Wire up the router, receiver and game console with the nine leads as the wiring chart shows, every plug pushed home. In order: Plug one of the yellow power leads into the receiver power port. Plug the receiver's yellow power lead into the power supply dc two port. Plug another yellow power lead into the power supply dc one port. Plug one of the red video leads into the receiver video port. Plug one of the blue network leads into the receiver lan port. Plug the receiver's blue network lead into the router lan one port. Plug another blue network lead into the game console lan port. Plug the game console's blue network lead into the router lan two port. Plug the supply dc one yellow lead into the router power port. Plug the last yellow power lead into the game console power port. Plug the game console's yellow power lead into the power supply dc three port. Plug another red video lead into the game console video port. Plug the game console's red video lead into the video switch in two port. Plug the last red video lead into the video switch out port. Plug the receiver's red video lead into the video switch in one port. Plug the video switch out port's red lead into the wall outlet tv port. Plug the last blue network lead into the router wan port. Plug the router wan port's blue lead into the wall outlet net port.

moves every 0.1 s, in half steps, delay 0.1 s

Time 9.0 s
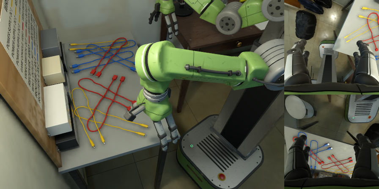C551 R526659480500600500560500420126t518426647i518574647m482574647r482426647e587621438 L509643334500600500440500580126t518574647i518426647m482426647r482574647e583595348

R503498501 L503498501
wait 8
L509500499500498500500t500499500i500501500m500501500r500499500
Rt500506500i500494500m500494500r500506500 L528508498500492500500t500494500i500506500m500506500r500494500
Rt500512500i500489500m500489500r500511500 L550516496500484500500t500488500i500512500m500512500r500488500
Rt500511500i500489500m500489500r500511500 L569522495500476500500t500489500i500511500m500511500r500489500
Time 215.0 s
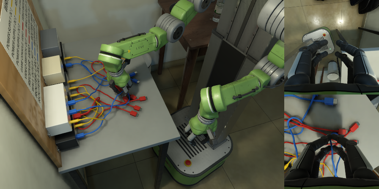C551 R481693409511598517584500446000t518495648i518506649m482506648r482495648e531640450 L555698353500600500402500480020t518518647i518482647m482482647r482518647e619647394

R536488457500530500500t501543462i500444438m500446442r500554441
R533492456500532500500r500552443
R531494456499532498500i500444438m500448445r500552444
R529496454499532498500
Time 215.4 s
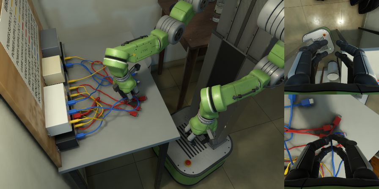C551 R488692400514598515571501430000t519498646i518506648m482504646r482497646e531641448 L555698353499600500402500480020t518518647i518482647m482482647r482518647e619647394

R528498452499530498500t500540465m500448444
R528498452499530498500
R528498452500532500500
R526500452500530500500
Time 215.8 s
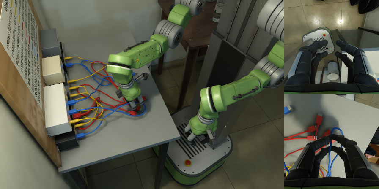C551 R494691389518598511553500415000t519498646i518506648m482505646r482496646e529643443 L555698352500600500402500480020t518518647i518482647m482482647r482518647e619647394

R520502451498530501500
R512504449497530499500
R511508447497530499500
R508508447500530500500t500540465
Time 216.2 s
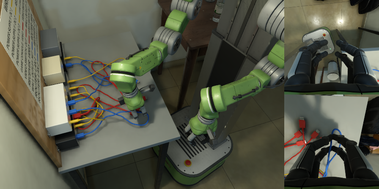C551 R498692378520598507532500405000t519498646i518506648m482505646r482496646e527646438 L555698352499600500402500480020t518518647i518482647m482482647r482518647e619647394

R506508448500528500500
R503510447498528501500
R502514448498528501500
R497516452497528499500
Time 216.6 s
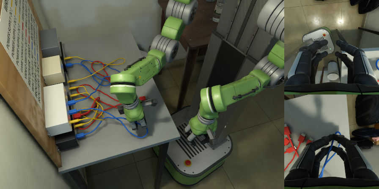C551 R499695364521598503509501400000t518498646i518506648m482505646r482496646e524651428 L555698352500600500402500480020t518518647i518482647m482482647r482518647e619647394

R492522455497528499500
R487526458498528501500
R483528461498526501500
R483528461498524501500
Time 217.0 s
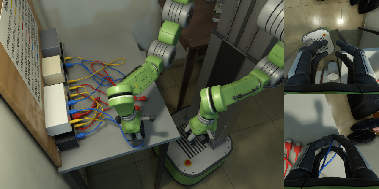C551 R496701354521598498488501401000t518498646i518506648m482505646r482496646e521651422 L555698352499600500402500480020t518518647i518482647m482482647r482518647e619647394

R486524468498520501500
R491516479498514501500
R493508490498510501500
R499504498
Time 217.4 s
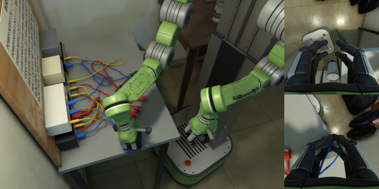C551 R494705349521598496477501403000t518498646i518506648m482505646r482496646e519649419 L555698352499600500402500480020t518518647i518482647m482482647r482518647e619647394

hold
hold
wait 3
Rt500537469i500445444m500450450r500550450
Rt500519485i500464471m500468475r500532475
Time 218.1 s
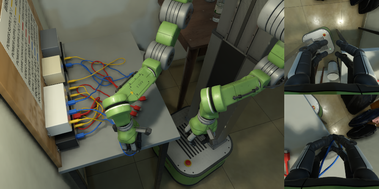C551 R494705349520598495476500403000t518498646i518506648m482505646r482496646e519649419 L555698352499600500402500480020t518518647i518482647m482482647r482518647e619647394

Rt500492498i500498494m500501496r500498496
Rt500481501i500516498m500517500r500482500
hold
hold
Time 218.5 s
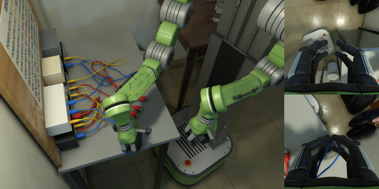C551 R494705349520598495476500403011t518485645i518512645m482513645r482488645e519649419 L555698352499600500402500480020t518518647i518482647m482482647r482518647e619647394

Rr500494501
hold
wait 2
R501496502
hold
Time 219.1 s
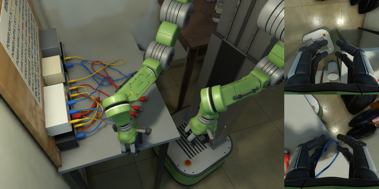C551 R494705349520598495476500403027t518479647i518522646m482522646r482478646e519649419 L555698352499600500402500480020t518518647i518482647m482482647r482518647e619647394

R501496502
R501492502501500504500
R501480502503500512500
R504468502506500523500
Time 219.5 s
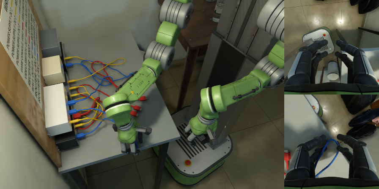C551 R494704348519598495476500403027t518478647i518522646m482522646r482478646e519649419 L555698352499600500402500480020t518518647i518482647m482482647r482518647e619647394

R504462502505500526500
R504466502504500521500
R503478501504500514500
R500490500
